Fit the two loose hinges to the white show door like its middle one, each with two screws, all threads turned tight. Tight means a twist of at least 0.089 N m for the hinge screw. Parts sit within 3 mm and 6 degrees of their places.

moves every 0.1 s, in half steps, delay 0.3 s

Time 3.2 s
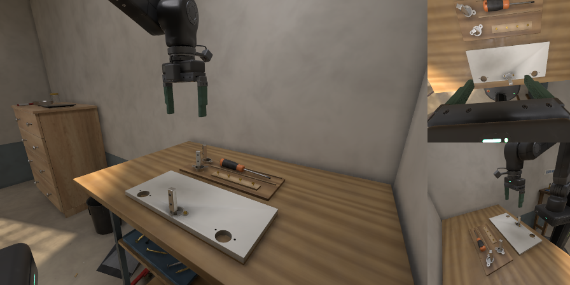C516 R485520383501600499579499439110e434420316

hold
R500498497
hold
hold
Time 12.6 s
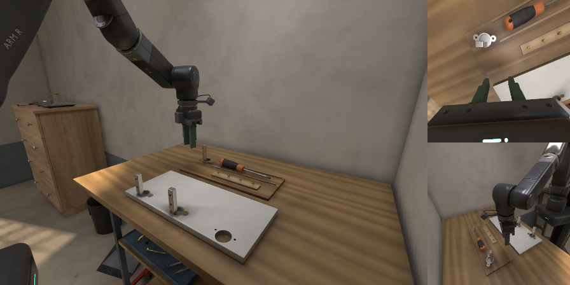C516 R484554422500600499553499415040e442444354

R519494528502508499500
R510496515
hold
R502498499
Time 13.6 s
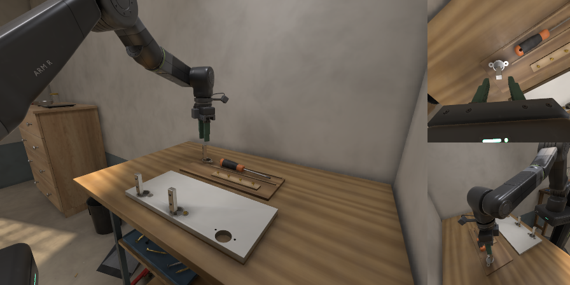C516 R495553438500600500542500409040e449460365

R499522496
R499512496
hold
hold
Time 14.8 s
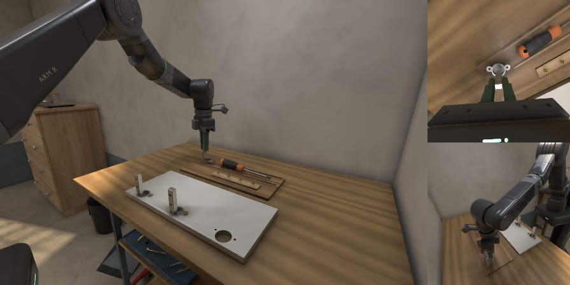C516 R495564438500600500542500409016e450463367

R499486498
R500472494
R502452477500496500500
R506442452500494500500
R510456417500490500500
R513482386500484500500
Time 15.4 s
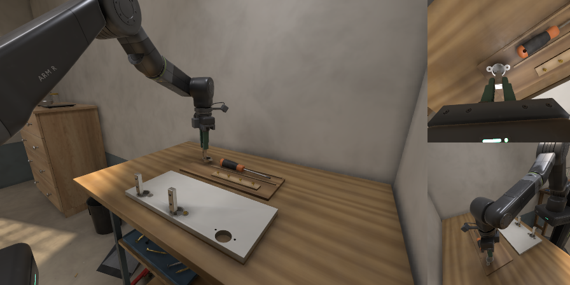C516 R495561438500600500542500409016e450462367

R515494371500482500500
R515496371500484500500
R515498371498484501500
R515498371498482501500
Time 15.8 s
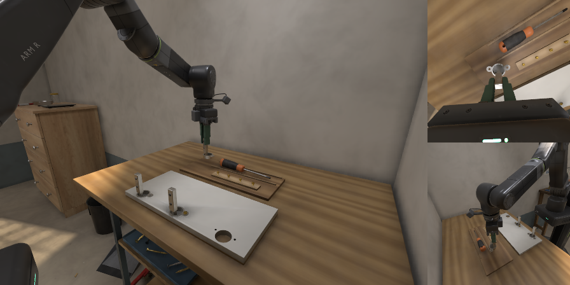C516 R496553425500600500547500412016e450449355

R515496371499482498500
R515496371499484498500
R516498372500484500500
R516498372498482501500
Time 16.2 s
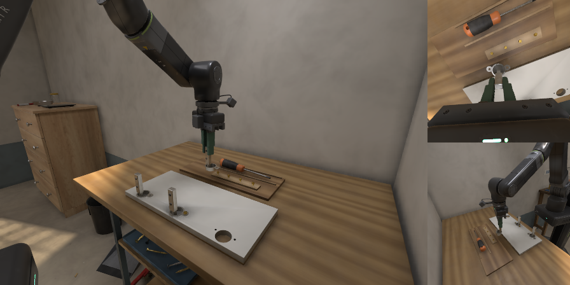C516 R500553397499600500558501419016e451437340

R514498372497482500500
R514498372499484498500
R515498373500484500500
R514502379500484500500
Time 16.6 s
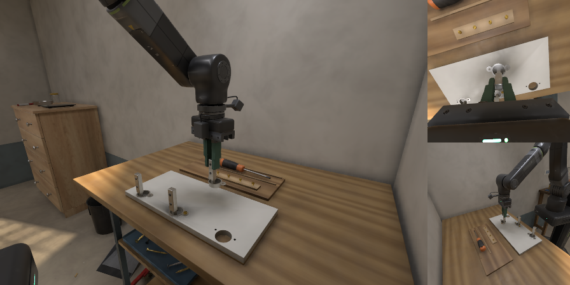C516 R503553370500600501568501427016e452429326

R509518413499488498500
R505532451499494498500
R503528479497496500500
R502516490
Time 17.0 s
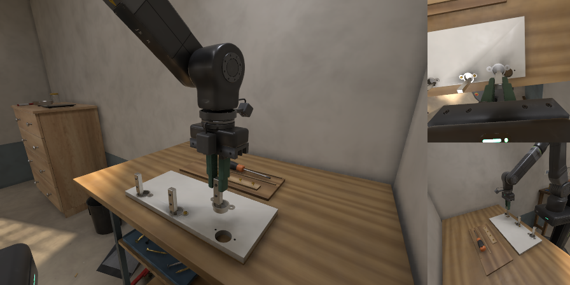C516 R507553339499600501578501437016e452424313

R499506496
hold
hold
hold
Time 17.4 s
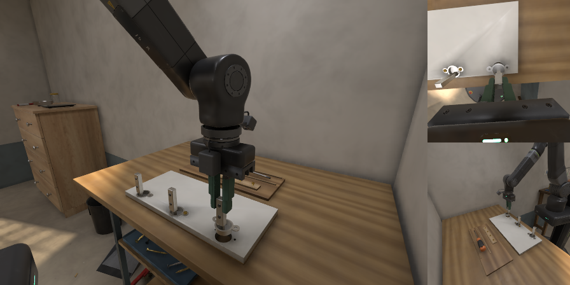C516 R508559332500600500580500440016e456425313

hold
hold
R498498501
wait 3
R499504498
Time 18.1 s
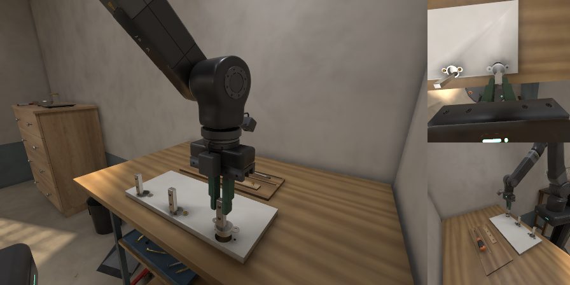C516 R508559332500600500580500440016e456425313

R496510498
R496514498
R499516498
R500516500
R499514498
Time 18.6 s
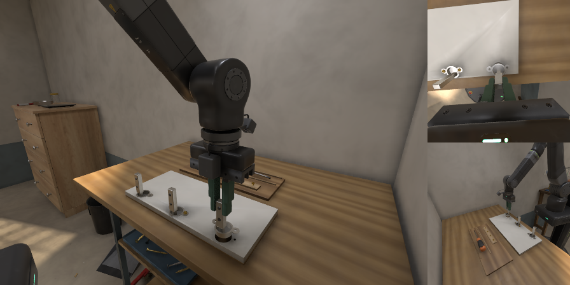C516 R508560332500600500580500440016e457426313

R499512498
R499508498
R497504500
hold
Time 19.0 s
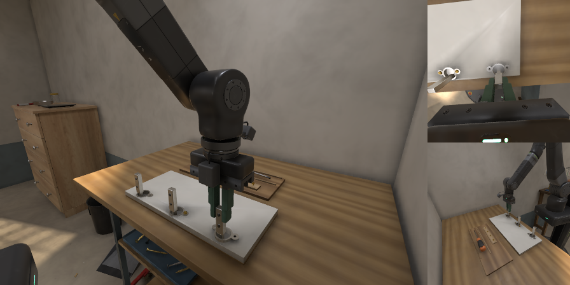C516 R507564332500600500580500440016e459428315

hold
R500502500500500500514
hold
hold
hold
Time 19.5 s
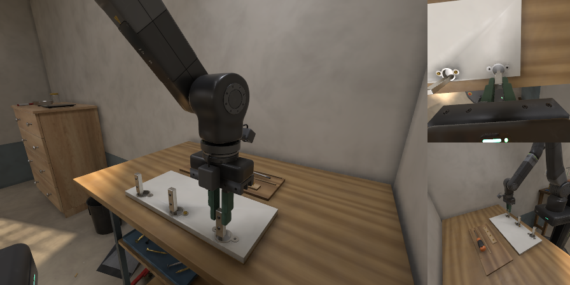C516 R507565332500600500580500440016e460428316

hold
hold
hold
hold
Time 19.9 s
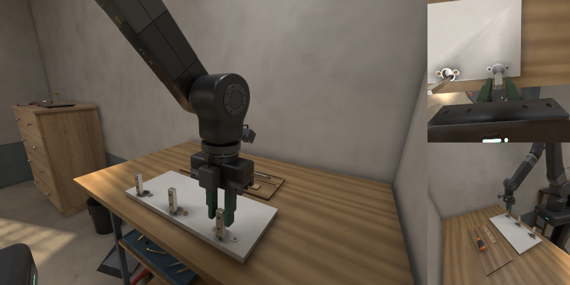C516 R508565332500600500580500440028e460428316

R497474500
R500452503500500500492
R511452525
R526470554
R538496581
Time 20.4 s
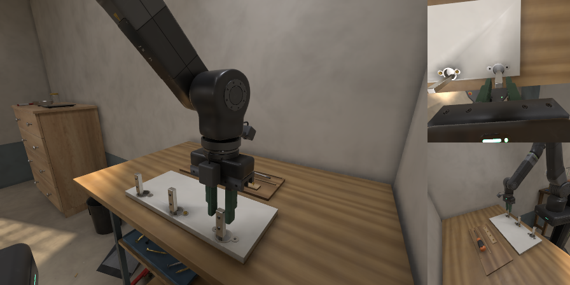C516 R508563332500600500580500440030e459427315

R546518595
R547528600
R547530600
R547528600
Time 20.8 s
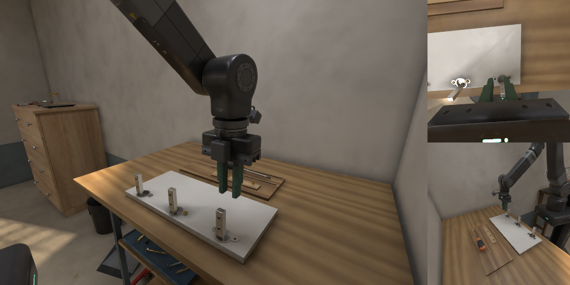C516 R513557343500600500580500440022e458428317

R547528600
R547528600
R544530594
R534530573
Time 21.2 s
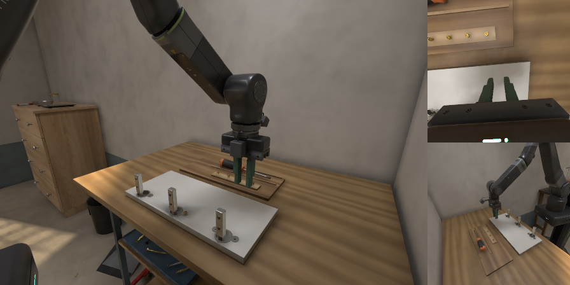C516 R525564367500600499580500440022e467439332

R525526550
R515516529
R507508515
R501502504
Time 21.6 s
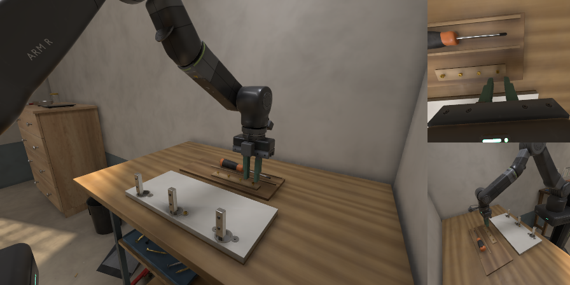C516 R532570385500600499580500440022e473453344

hold
hold
R500506497
R502512496
R500512497
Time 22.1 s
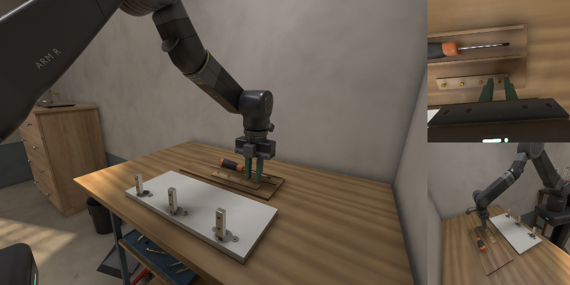C516 R535573389500600500580500440022e475457347

R499506498
R499502498
hold
R500498500500500500478
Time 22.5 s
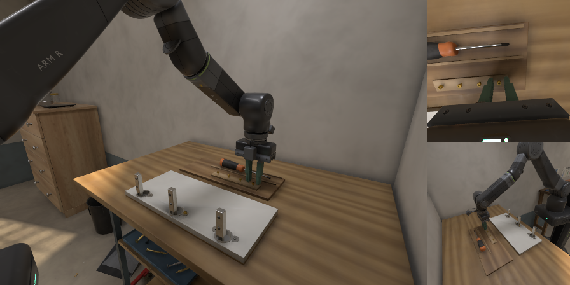C516 R535574389500600500580500440022e476458347

R500498500
hold
hold
hold
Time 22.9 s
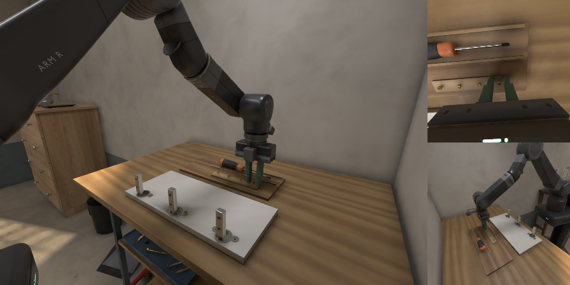C516 R535575389500600500580500440022e476458347

hold
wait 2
R499488498
R499478498
R497474497
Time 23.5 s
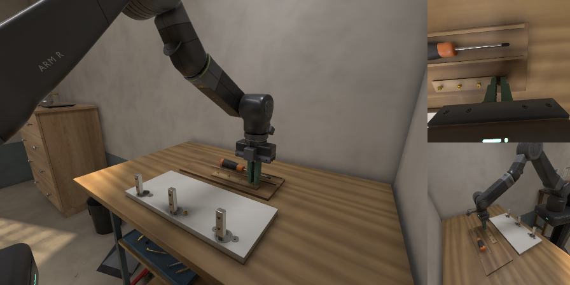C516 R535575389500600500580500440008e476458347

R496474493
R489478469
R479486439
R471494414
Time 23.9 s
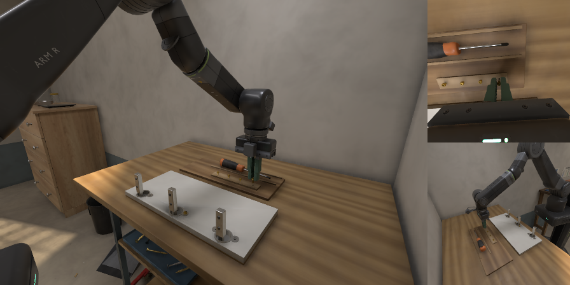C516 R535571389500600500580500440008e475456346

R467496404
R465498401
R465500401
R465500401
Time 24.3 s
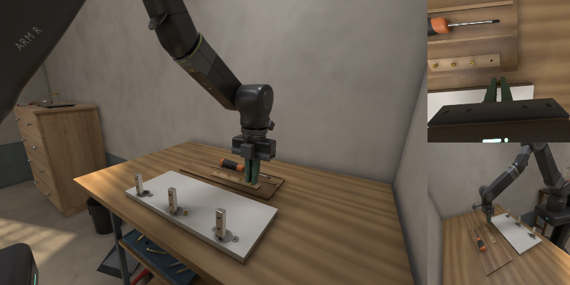C516 R530569375500600500580500440008e472449340

R465498401
R465498401
R466500405
R473504426
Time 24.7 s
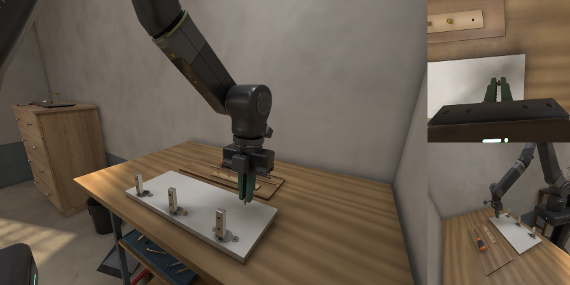C516 R524569356500600500580500440008e470440329

R481506448
R489506469
R493504482
hold
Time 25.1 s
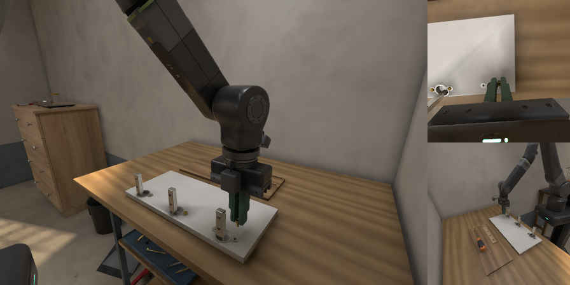C516 R517569336500600500580500440008e468434320

hold
hold
R497504500
R494508500
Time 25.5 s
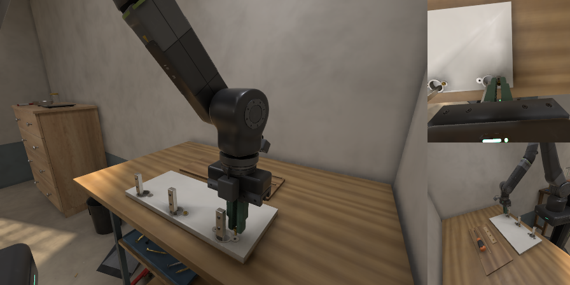C516 R516570333500600500580500440008e468433319

R494510500
R497510500
R499510498
R500508500
hold
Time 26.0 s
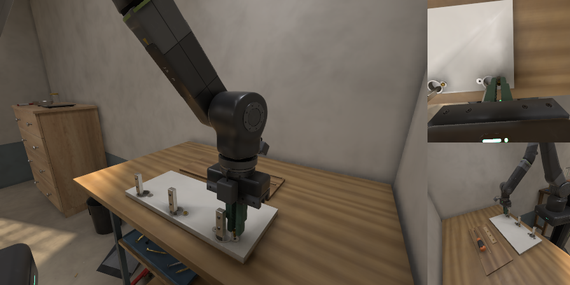C516 R515572333500600500580500440008e469434319

hold
hold
R499500498
R499502498500500500510
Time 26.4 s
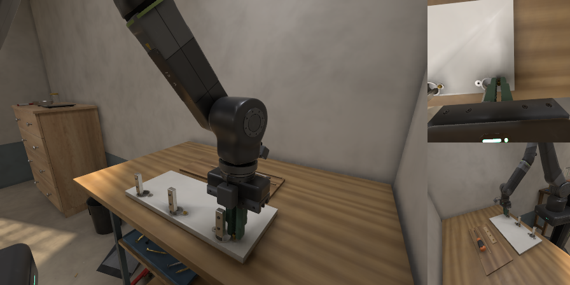C516 R515574333500600500580500440008e470435320

hold
hold
hold
hold
hold
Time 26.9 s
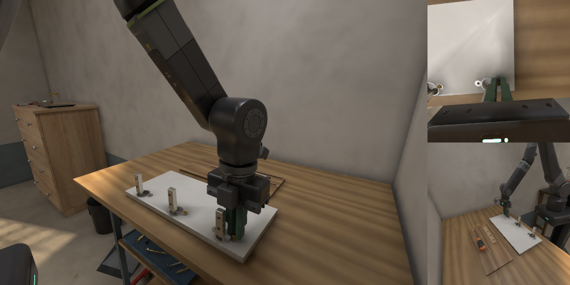C516 R515574333500600500580500440008e470435320

R497488500
R500478506502500499504
R504482536
R511492570
R516498595
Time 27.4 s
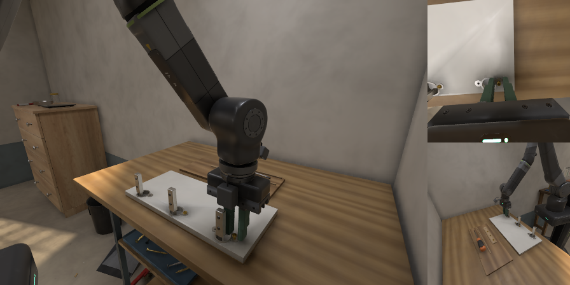C516 R515574333500600500580500440018e470435320

R517498605
R516498608
R516496608
R516496608
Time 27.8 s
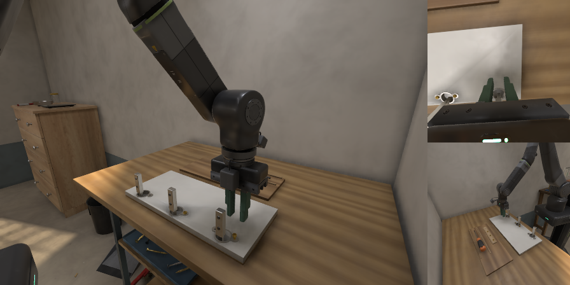C516 R518571346500600500580500440022e468437325

R516498608
R518498606
R517498602
R513504582
